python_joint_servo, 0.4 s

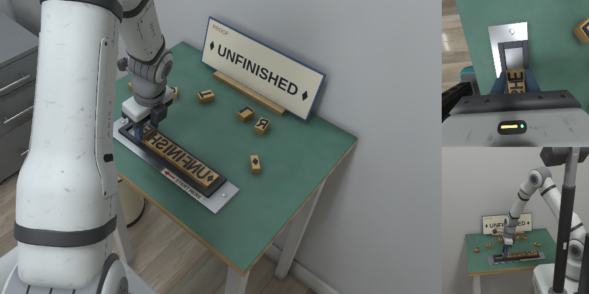R joints -37 39 115 23 22 -75, 438 329 41, 0 18 -98, 100 2 0, 39. Torso joints 569. Camera 36 -217 745, 52 41 -75, 66 -75 5
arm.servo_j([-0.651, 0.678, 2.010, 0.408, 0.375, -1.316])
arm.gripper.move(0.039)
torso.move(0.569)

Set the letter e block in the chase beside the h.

arm.servo_j([-0.648, 0.701, 2.012, 0.436, 0.354, -1.349])
arm.gripper.move(0.030)
